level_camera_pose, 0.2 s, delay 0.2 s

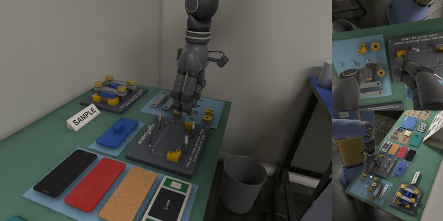R 79 292 549, -2 100 -2, -53 -2 -84, 29, tips 0 -26 176, 15 25 178, -15 25 178. Camera 1157, 2 50 87, 100 -4 0
R520573387498600498447498416029t500500500i500500500m500500500

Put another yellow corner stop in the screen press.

R519574399499600498510498401029
